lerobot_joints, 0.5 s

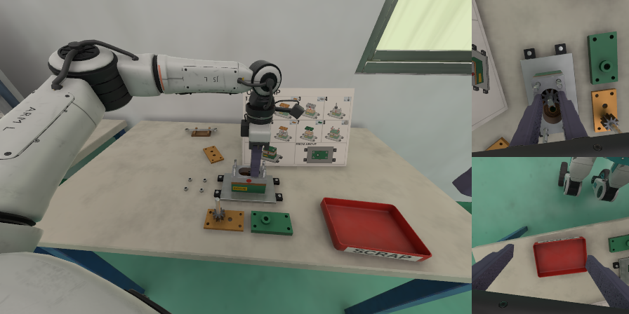R joints 145 47 -116 96 -52 103 -135, 400 -259 273, 0 1 -100, 0 100 1, 128. L joints 111 27 -105 85 -71 86 -15, 506 127 95, 0 0 -100, -94 -33 0, 28. Torso joints 297. Base. Head 24 38. Camera 149 35 429, 72 32 -62, 40 -92 0
{"right_j1.pos": 145.5, "right_j2.pos": 46.8, "right_j3.pos": -116.3, "right_j4.pos": 96.2, "right_j5.pos": -52.1, "right_j6.pos": 102.8, "right_j7.pos": -134.9, "right_grip.pos": 100, "left_j1.pos": 110.7, "left_j2.pos": 26.8, "left_j3.pos": -105.4, "left_j4.pos": 85.3, "left_j5.pos": -71.2, "left_j6.pos": 85.8, "left_j7.pos": -15.1, "left_grip.pos": 22, "t1.pos": 297.4, "forward.pos": 0.0, "left.pos": 0.0, "turn_left.pos": 0.0, "pan.pos": 23.7, "tilt.pos": 38.3}

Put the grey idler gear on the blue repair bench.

{"right_j1.pos": 145.5, "right_j2.pos": 46.8, "right_j3.pos": -116.3, "right_j4.pos": 96.2, "right_j5.pos": -52.1, "right_j6.pos": 102.8, "right_j7.pos": -134.9, "right_grip.pos": 100, "left_j1.pos": 111.2, "left_j2.pos": 26.8, "left_j3.pos": -105.1, "left_j4.pos": 85.1, "left_j5.pos": -70.9, "left_j6.pos": 86.4, "left_j7.pos": -15.2, "left_grip.pos": 0, "t1.pos": 297.5, "forward.pos": 0.0, "left.pos": 0.0, "turn_left.pos": 0.0, "pan.pos": 23.6, "tilt.pos": 38.2}
